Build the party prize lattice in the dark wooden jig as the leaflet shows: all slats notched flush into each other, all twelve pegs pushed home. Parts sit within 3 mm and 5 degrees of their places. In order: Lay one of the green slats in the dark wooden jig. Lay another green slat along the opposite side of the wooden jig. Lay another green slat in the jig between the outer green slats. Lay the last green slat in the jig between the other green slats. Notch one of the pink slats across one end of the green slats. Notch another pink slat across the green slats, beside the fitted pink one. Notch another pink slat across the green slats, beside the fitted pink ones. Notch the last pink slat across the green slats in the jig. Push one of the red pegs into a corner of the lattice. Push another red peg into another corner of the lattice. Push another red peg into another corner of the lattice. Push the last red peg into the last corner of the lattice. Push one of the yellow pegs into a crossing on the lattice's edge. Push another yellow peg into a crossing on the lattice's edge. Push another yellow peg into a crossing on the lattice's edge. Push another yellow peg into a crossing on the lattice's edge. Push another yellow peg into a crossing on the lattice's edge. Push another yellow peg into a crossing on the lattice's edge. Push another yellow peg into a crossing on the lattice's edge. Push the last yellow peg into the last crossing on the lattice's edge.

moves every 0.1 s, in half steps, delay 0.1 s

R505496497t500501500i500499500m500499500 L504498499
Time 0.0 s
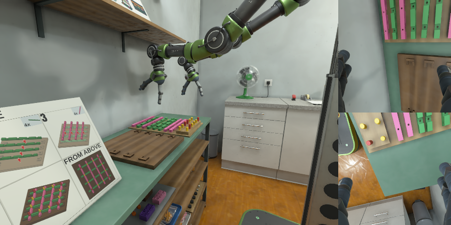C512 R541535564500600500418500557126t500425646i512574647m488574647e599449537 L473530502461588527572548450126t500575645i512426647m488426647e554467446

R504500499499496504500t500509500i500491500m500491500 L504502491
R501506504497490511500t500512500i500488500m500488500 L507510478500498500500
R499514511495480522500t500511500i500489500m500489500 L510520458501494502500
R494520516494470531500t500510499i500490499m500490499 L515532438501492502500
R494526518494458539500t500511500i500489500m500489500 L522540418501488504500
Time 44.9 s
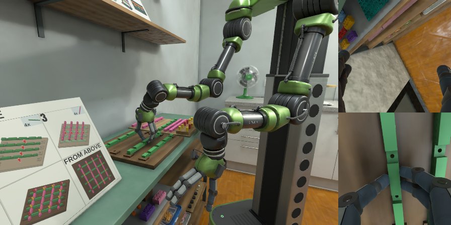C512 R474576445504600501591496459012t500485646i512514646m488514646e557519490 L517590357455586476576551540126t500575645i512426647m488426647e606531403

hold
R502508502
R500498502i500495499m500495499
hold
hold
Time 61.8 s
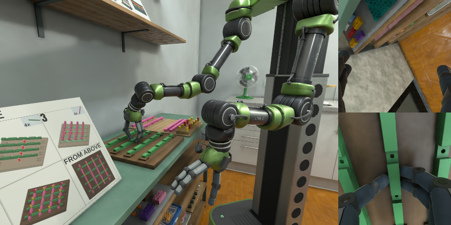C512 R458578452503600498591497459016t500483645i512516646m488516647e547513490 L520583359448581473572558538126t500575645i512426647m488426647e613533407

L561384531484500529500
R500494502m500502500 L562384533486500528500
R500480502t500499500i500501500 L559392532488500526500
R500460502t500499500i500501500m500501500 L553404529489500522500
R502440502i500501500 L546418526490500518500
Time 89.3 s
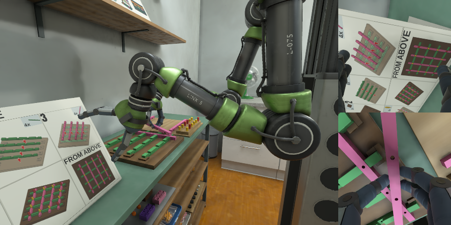C512 R480569479502600503578497562011t500485646i512514647m488514647e572531457 L452545368419556517555583488126t500575645i512426647m488426647e565533344

R463498421499452499500
R463498421499454499500
R466498424499456499500
R470500432500460500500
R476502443500466500500
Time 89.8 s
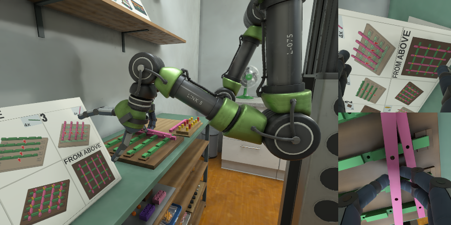C512 R473570463502600504553496585011t500485646i512514647m488514647e564529456 L452545368419557517555583489126t500575645i512426647m488426647e565533344

R484506458500476500500
R489510474500484500500
R495510485
hold
hold
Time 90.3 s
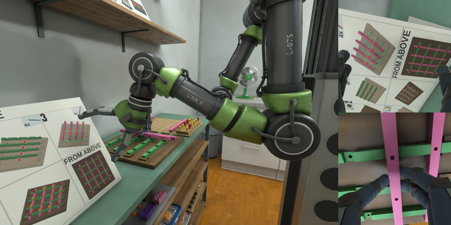C512 R469571456502600504540495591011t500485646i512514647m488514647e560528454 L452545367419556517555583489126t500575645i512426647m488426647e565533344

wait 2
R501500501497500500500
R503504503
R503508503
R501510501
R501512501
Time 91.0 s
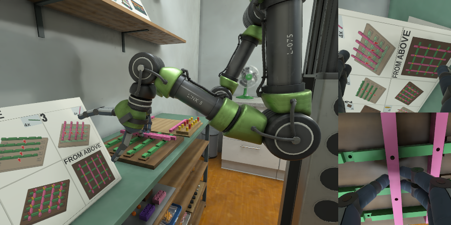C512 R469572456502600503540497592011t500485646i512514647m488514647e560528454 L452545367419556517555583489126t500575645i512426647m488426647e565533344

R503512500
R503512500
R503512500
R503512500
R503512500
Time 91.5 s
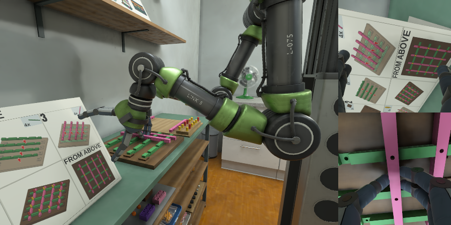C512 R469575456502600503540497592011t500485646i512514647m488514647e560528454 L452545367419556517555583489126t500575645i512426647m488426647e565533344

R501512499
R501512499
hold
hold
hold
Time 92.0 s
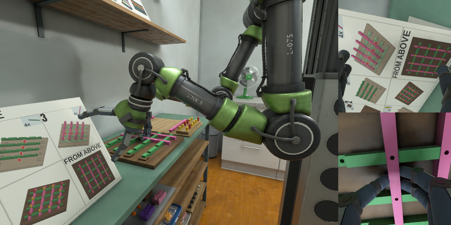C512 R469578456502600503540497592011t500485646i512514647m488514647e560528454 L452545367419556517555583489126t500575645i512426647m488426647e565533344

Rt500504499i500496499m500496499
Rt500501500i500499500m500499500
Rt500498500i500502500m500502500
Rt500497500i500503500m500503500
Rt500496500i500504500m500504500
Rt500492500i500507500m500508500
Rt500487500i500509500m500509500
Rt500487499i500507499m500507499
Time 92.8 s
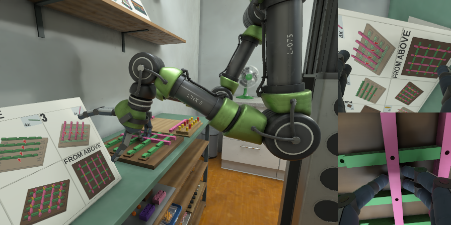C512 R469578456502600503540497592022t500480645i512520647m488520647e560528454 L452545367419556517555583489126t500575645i512426647m488426647e565533344

Rt500489499
Rt500493500
R501488501t500501501
R502468504t500504501
R501458520500508500500t500505500
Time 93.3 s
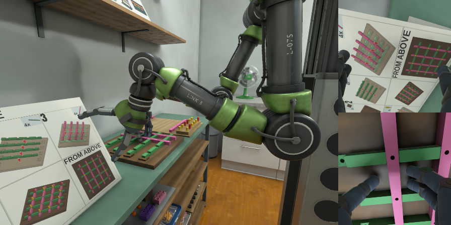C512 R469577456502600503540497592039t500469645i512525646m488525646e560528454 L452545367419556517555583489126t500575645i512426647m488426647e565533344

R501464547500522500500t500503500
R501478574500536500500
R501490592500546500500
R500496599500550500500
R500498602501550499500
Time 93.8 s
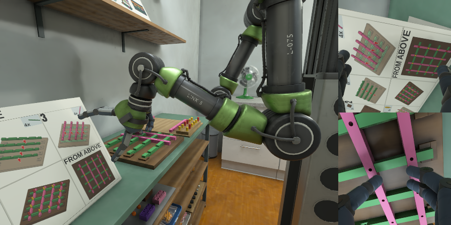C512 R469572468502600502558497582035t500473645i512525646m488526646e560527457 L452545367419556517555583489126t500575645i512426647m488426647e565533344

R500498602501550499500
R500498602501550499500
R500498599503550500500
R501498600503550500500
R501498600501550501500
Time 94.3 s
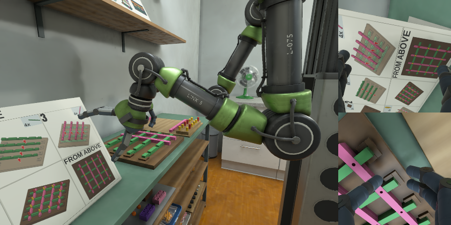C512 R469571489504600501583496556035t500473645i512525646m488526646e559526463 L452545368419556517555583489126t500575645i512426647m488426647e565533344

R500498602501550501500
R500498602503550500500
R500500602501550499500
R500498602501550499500
R500498599501550499500
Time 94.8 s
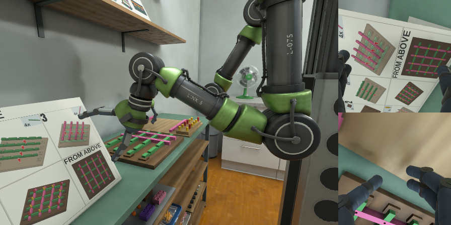C512 R468572511505600500597495523035t500473645i512525646m488526646e557524470 L452545368419556517555583488126t500575645i512426647m488426647e565533344

R500498599503550500500
R501498600503550500500
R501496600503550500500
R500496599503550500500
R499498594503546500500
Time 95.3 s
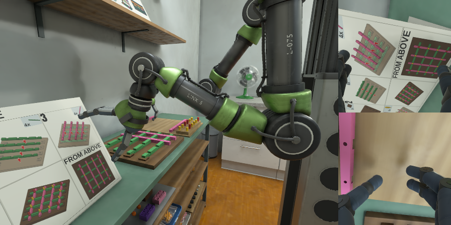C512 R468572532506600498599494487035t500473645i512525646m488526646e552519478 L452545368419556517555583488126t500575645i512426647m488426647e565533344

R499500582501542501500
R501502568501534501500
R501506547500524500500
R503508530501516499500
hold
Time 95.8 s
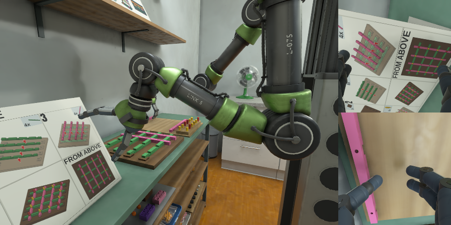C512 R468573547506600497592494462035t500473645i512525646m488526646e548513486 L452545368419556517555583488126t500575645i512426647m488426647e565533344

R502502504
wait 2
R501498499
Rt500496500i500505500m500505500
Rt500487500i500513500m500513500
Rt500479500i500521500m500521500
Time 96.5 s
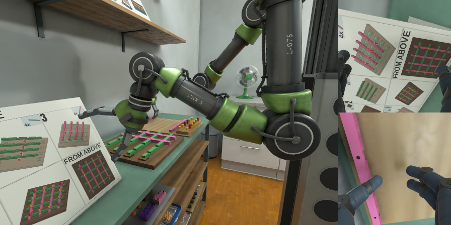C512 R468573548506600497591493459036t500473645i512526646m488526646e547512487 L452545368419556517555583488126t500575645i512426647m488426647e565533344

Rt500474500i500526500m500526500
Rt500473500i500528500m500528500
Rt500475500i500526500m500522500
Rm500517499
hold
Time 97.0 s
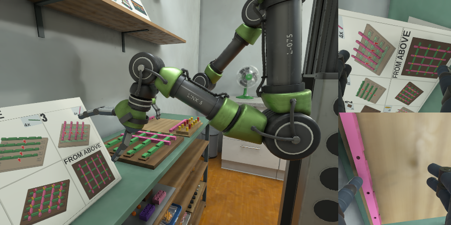C512 R468573548506600497591493459106t500438646i512561647m488561647e547512487 L452545368419556517555583488126t500575645i512426647m488426647e565533344

hold
Rm500502500
hold
R500500497
R501502496501498501500
R501508496
R503512497
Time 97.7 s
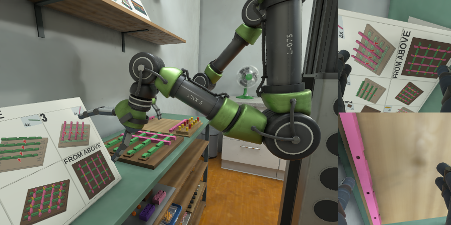C512 R468574548506600498591494460124t500429646i512570647m488570646e547512487 L452545368419556517555583488126t500575645i512426647m488426647e565533344

R501516499
R501516499
R501512499
hold
R508500497
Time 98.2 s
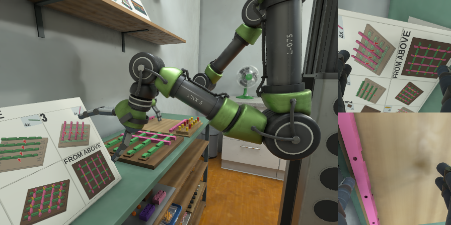C512 R468577548506600498592494460124t500429646i512570647m488570646e547512487 L452545368419556517555583488126t500575645i512426647m488426647e565533344

R514498494
R521498492
R523498489
R523498489
R521498489
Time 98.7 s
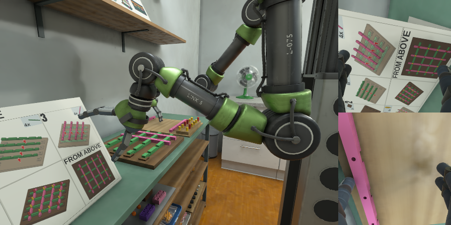C512 R470577547505600498592494460124t500429646i512570647m488570647e550514485 L452545368419556517555583488126t500575645i512426647m488426647e565533344

R515498492
R510496495
R504486498
R501474499
R501474499
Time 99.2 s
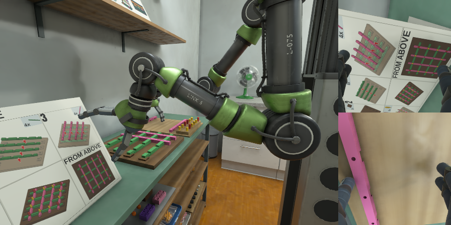C512 R473577545505600498592494460124t500429646i512570647m488570647e552516484 L452545368419556517555583488126t500575645i512426647m488426647e565533344

hold
hold
hold
hold
R496488502t500508500i500492500m500491500
R486478506500500503500t500511500i500488500m500488500
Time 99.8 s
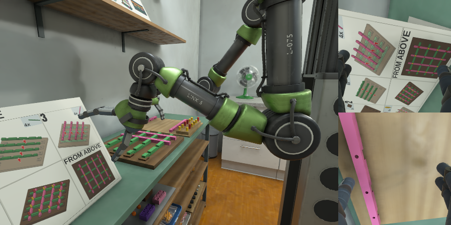C512 R473574545506600498592494460124t500429646i512570647m488570647e552516484 L452545368419556517555583488126t500575645i512426647m488426647e565533344

R467476513502500504500t500511500i500489500m500488500
R449484521502500507500t500510500i500490500m500489500
R440496524503500508500t500510500i500489500m500488500
R446508524503500508500t500510500i500489500m500488500
R464518516t500510500i500489500m500488500
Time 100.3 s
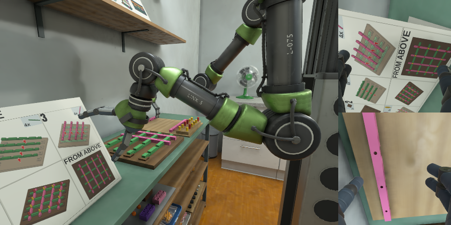C512 R465571549503600499592497460092t500444646i512554647m488553647e547511487 L452545368419556517555583488126t500575645i512426647m488426647e565533344

R482522508t500510500i500489500m500488500
R493518502t500510500i500489500m500488500
Rt500511500i500489500m500488500
Rt500511500i500488500m500488500
Rt500512500i500488500m500494500
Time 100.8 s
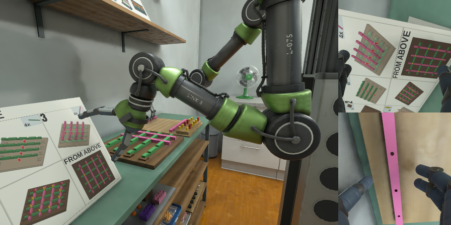C512 R460575551500600500592500460060t500459646i512538647m488535647e543507490 L452545368419556517555583488126t500575645i512426647m488426647e565533344

Rt500507500i500494500m500495500
Rt500506500i500494500m500496500
Rt500503499i500497499
R504504498t500505500i500496500m500497500
R504514498t500506500i500494500m500495500
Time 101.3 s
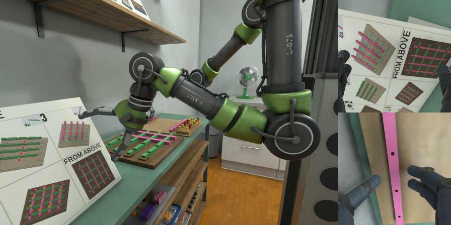C512 R460575551500600500592500460038t500471646i512527647m488527647e543507490 L452545368419556517555583488126t500575645i512426647m488426647e565533344

R503524500i500495500m500495500
R501524499t500506500i500494500m500495500
R501520499t500506500i500494500m500495500
Rt500506500i500494500m500495500
Rt500506500i500494500m500495500
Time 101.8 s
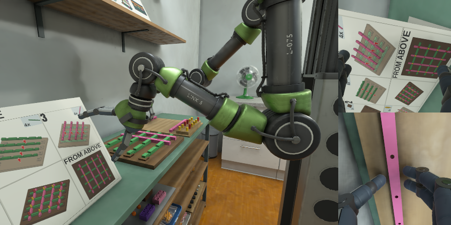C512 R460579551500600500592500460024t500479646i512520647m488520647e542506490 L452545368419556517555583488126t500575645i512426647m488426647e565533344

Rt500506500i500494500m500495500
R501488499t500506500i500494500m500495500
R501472499t500501500i500499500m500495500
R501454487500494500500t500504498i500497498m500498499
R502440464500486500500t500507497i500495498m500496498
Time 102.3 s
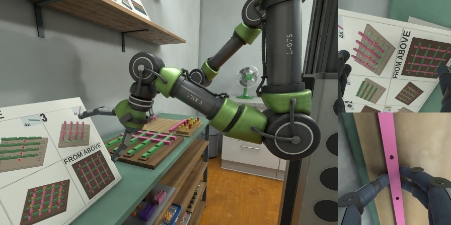C512 R460578551500600500592500460013t500485647i512514648m488515647e543507490 L452545368419556517555583488126t500575645i512426647m488426647e565533344

R504444436500474500500t500511496i500492497m500495498
R504462409501464499500m500494497
R504480391501456499500
R502492384501454499500m500493497
R502496381499452499500t500508497m500493498
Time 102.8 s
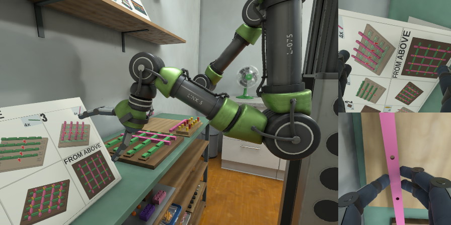C512 R461569538500600501597500478011t500486646i512514647m488515647e547514482 L452545368419556517555583488126t500575645i512426647m488426647e565533344

R504498382499452499500
R505498381499452499500
R505500381500452497500
R505500381500452497500
R505498381499452499500
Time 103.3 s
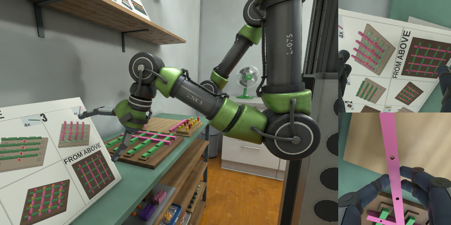C512 R461569514501600502599499512011t500486646i512514647m488515647e553521472 L452545368419556517555583488126t500575645i512426647m488426647e565533344

R502498381499452499500
R502498381499452499500
R504498382499452499500
R505500381499452499500
R504498382501452499500
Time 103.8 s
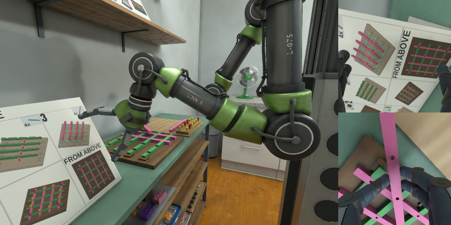C512 R461569489502600502589498545011t500486646i512514647m488515647e556525464 L452545368419556517555583488126t500575645i512426647m488426647e565533344

R505498381501452499500
R505498381500454497500
R504498382499454499500
R502498384499454499500
R505500386499454499500
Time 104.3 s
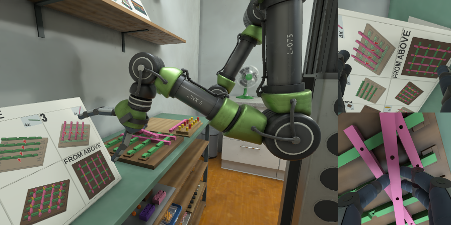C512 R462569464502600503569496572011t500486646i512514647m488515647e556526456 L452545367419556517555583489126t500575645i512426647m488426647e565533344

R504500394499456499500
R504500406499462499500
R503504428500470500500
R503510449500480500500
R503512470500488500500
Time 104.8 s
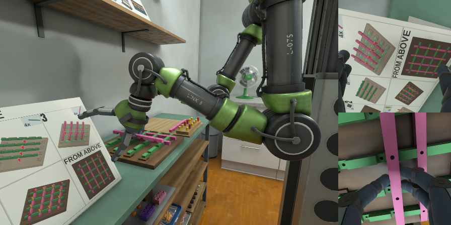C512 R462570444502600504545496589011t500486646i512514647m488515647e555526451 L452545367419556517555583489126t500575645i512426647m488426647e565533344

hold
hold
hold
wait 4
R503500503
hold
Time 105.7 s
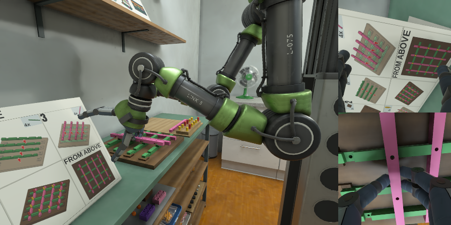C512 R462571440501600504540496592011t500486646i512514647m488515647e554525450 L452545367419556517555583489126t500575645i512426647m488426647e565533344

hold
R503498500
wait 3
R503502500497504500500
R501504501
hold
